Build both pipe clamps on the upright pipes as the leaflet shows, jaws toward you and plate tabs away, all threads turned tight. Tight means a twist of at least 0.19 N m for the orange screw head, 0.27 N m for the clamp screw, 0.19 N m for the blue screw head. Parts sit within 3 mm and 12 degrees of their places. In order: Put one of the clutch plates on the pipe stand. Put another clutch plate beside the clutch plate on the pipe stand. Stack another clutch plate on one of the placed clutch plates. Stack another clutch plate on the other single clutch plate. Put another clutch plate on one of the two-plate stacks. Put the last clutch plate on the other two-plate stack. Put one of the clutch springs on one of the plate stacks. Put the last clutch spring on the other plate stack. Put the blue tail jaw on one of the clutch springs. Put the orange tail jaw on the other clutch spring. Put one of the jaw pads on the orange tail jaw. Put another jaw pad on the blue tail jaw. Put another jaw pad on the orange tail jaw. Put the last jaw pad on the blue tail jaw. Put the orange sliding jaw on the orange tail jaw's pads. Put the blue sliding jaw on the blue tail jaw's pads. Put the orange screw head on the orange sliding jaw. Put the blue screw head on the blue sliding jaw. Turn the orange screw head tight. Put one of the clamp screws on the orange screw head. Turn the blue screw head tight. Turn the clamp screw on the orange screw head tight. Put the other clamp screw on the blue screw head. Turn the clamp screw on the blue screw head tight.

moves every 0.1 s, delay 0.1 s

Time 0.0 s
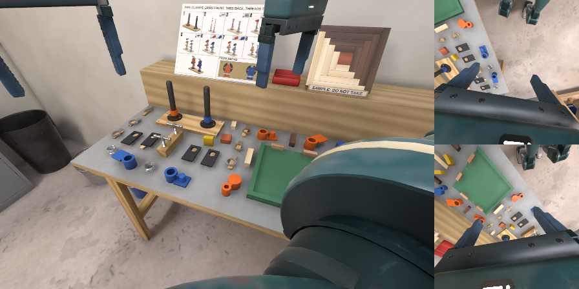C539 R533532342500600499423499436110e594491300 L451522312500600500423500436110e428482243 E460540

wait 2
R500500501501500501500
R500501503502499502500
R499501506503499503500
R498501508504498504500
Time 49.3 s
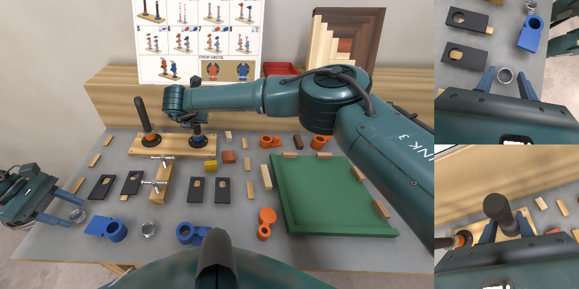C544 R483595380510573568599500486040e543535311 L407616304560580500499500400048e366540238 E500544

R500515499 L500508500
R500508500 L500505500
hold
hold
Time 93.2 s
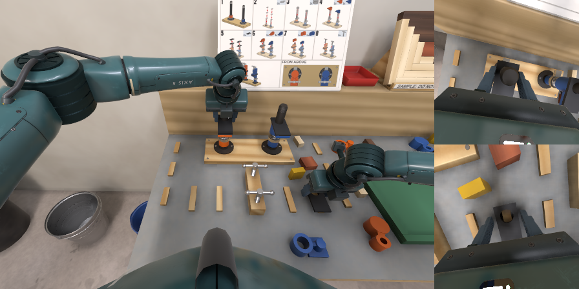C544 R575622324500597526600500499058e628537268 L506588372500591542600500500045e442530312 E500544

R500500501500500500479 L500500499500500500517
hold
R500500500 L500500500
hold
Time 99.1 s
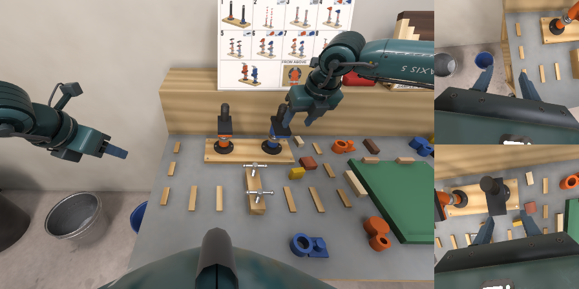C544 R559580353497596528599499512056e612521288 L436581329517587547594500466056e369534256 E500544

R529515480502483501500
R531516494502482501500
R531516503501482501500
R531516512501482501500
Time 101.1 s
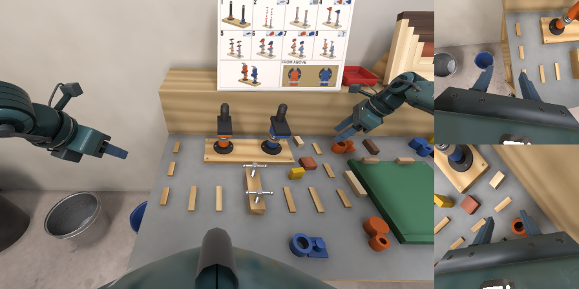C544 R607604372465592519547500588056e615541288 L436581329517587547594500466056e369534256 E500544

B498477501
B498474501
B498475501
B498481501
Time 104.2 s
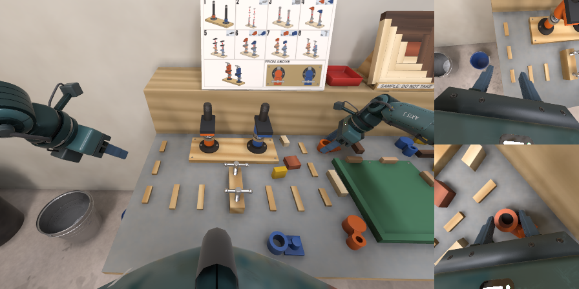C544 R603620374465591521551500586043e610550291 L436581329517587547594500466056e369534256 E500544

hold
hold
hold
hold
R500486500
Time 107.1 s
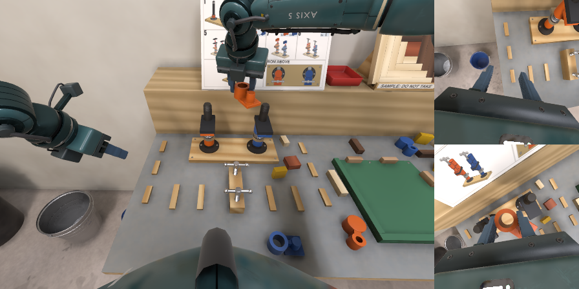C544 R515562370516591538592500460042e566505305 L436581329517587547594500466056e369534256 E500544

R462505496500518500500
R462505497500518500500
R463505497500517500500
R468504497500515499500
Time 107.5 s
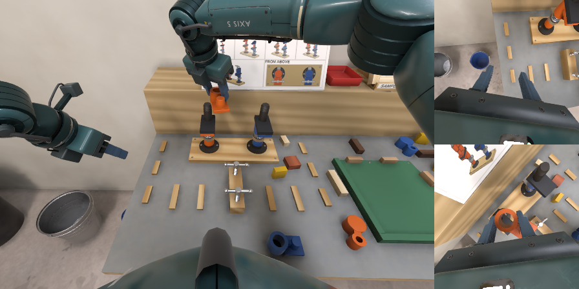C544 R500564369524591533580500439042e549508306 L436581329517587547594500466056e369534256 E500544

R474503496500513500500
R485501498
R496499500500502500500
hold
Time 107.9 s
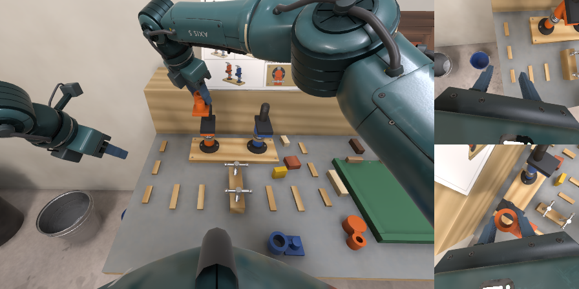C544 R491566368529591529569500428042e532514304 L436581329517587547594500466056e369534256 E500544

R500499499
R500499500
R504500506
R507502513
R508503515
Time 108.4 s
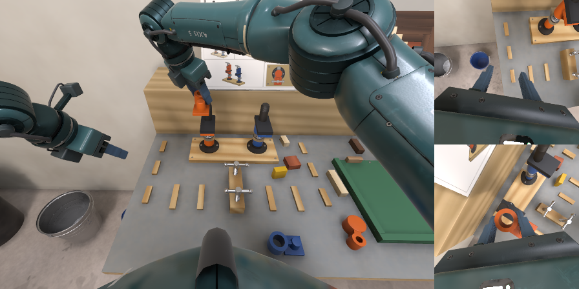C544 R492566370529591528569500428042e532516305 L436581329517587547594500466056e369534256 E500544

R507503512
R504505507
R501507502
R500507499
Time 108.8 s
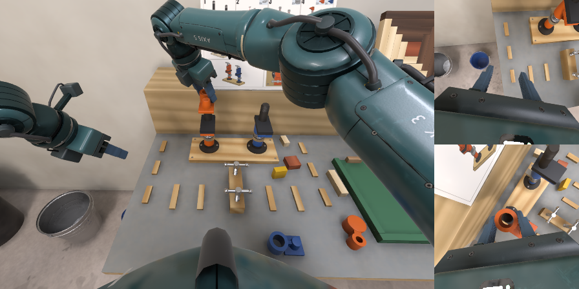C544 R494568374529591528569500428042e530519305 L436581329517587547594500466056e369534256 E500544

R500508499
R500510500
R500514499
R500519499
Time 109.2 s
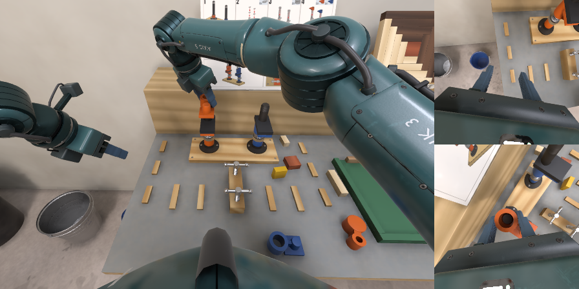C544 R494574375529591529569500428042e531521306 L436581329517587547594500466056e369534255 E500544

R500523499
R500519499
R500513499500499500518
R500506499
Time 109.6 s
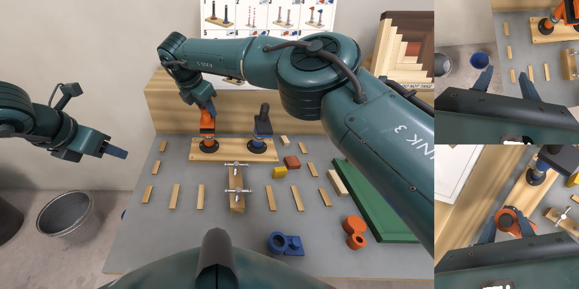C544 R494582374529591529569500428042e532525307 L436581329517587547594500466056e369534255 E500544

hold
hold
hold
hold
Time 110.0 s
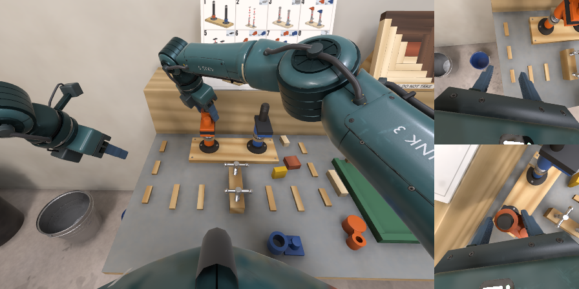C544 R494584374529591529570500429060e532525307 L436581329517587547594500466056e369534256 E500544

R496487496
R495473493500497500496
R502467495502486499500
R514470498503476498500
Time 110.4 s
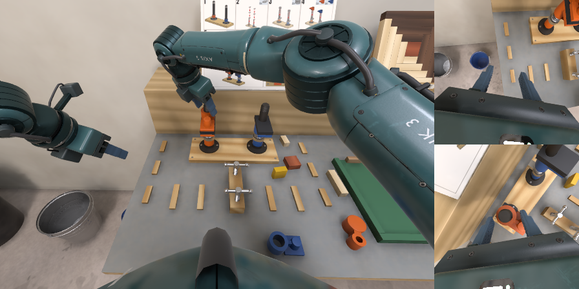C544 R493576373528591531573500432056e533521306 L436581329517587547594500466056e369534256 E500544

R522477498504469499500
R524487495504466499500e561472496
R525497485504465500500
R524506475504465501500
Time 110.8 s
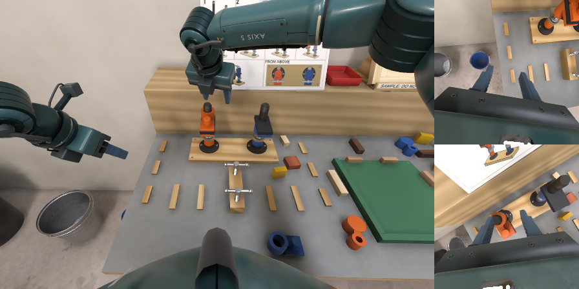C544 R503568371511588546596502473056e555508306 L436581329517587547594500466056e369534256 E500544

R525512467504465503500
R524515463504466503500
R523518459504466503500
R523520457503466504500
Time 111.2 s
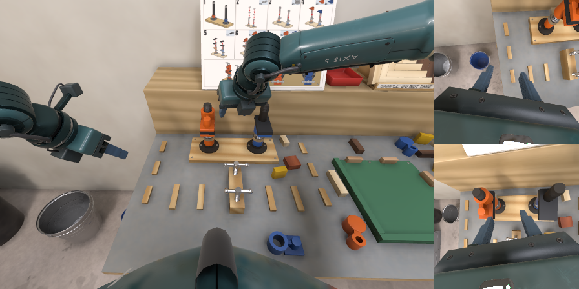C544 R513573356482584551596505526056e586506300 L436581329517587547594500466056e369534256 E500544

R523521456503467504500e557522469
R523522455503468504500e550522465
R522521454503469503500
R522521454502469503500
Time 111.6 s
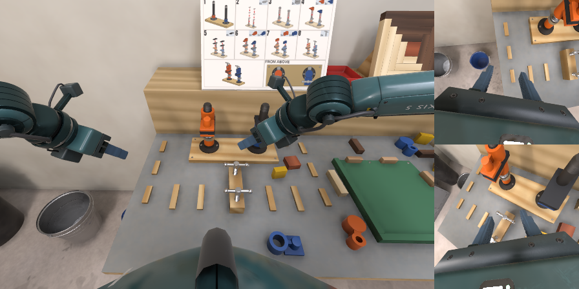C544 R523582337454579540572507569056e612516286 L436581329517587547594500466056e369534256 E500544

R522521456502470504500
R522521457503471504500e530539459
R523522455503470503500e526538458
R524522453503469503500
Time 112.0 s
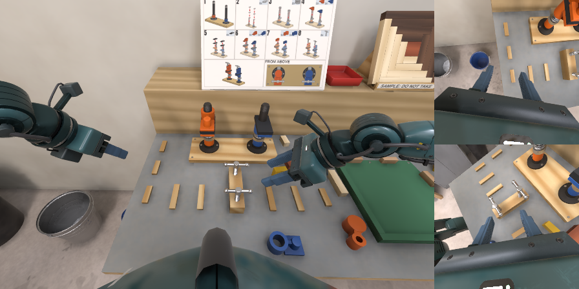C544 R534593314435574515529506596056e630534264 L436581329517587547594500466056e369534256 E500544

R524521453504468504500
R524521455504469504500
R521517462503474503500
R517513470502480502500
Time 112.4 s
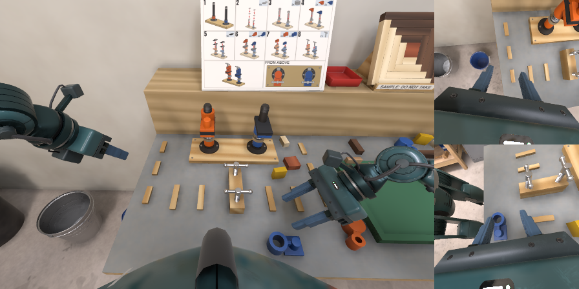C544 R544601295429570489486501599056e634540251 L436582329517587547594500466056e369534256 E500544

R510508484501488501500
hold
R500501500
hold
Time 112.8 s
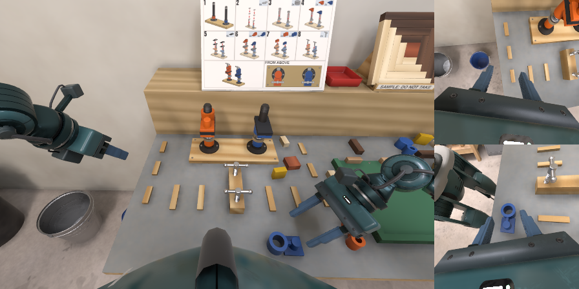C544 R547604291430569483476500597056e634540249 L436582329517587547594500466056e369534256 E500544

R499501499
R489507498
R478515496500502500500
R475520495
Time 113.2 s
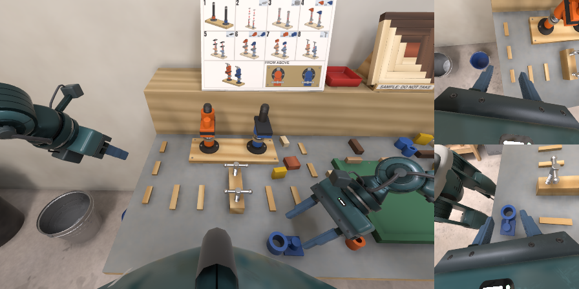C544 R543606290430569483476500597056e634541251 L436582329517587547594500466056e369534256 E500544

R477521495500502500500
R484521496
R492520498500501500500e495505514
R498519500e496503511
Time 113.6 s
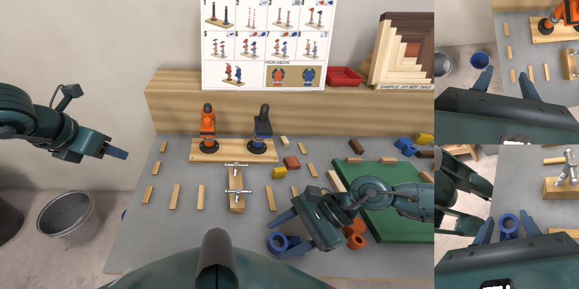C544 R535616288430569484479500598056e630544262 L436581329517587547594500466056e369534256 E500544

R500518501
R500511500
R500504500
hold
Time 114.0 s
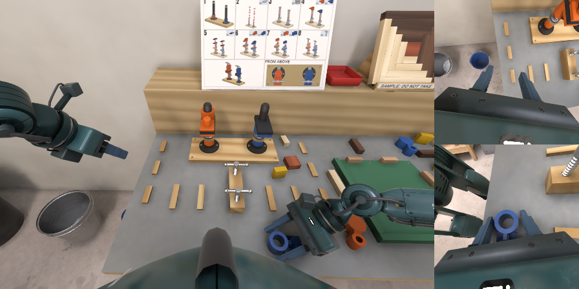C544 R535621288430570485479500598056e629545264 L436581329517587547594500466056e369534256 E500544

R500500500500500500478
hold
hold
hold
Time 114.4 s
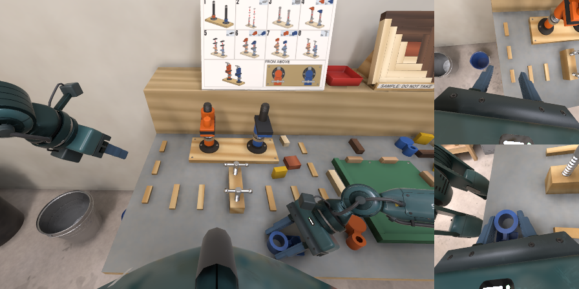C544 R535621288430570485479500598042e629545264 L436581329517587547594500466056e369534256 E500544

hold
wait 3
R500484501
R500469503500501500500
R495460512500506500500
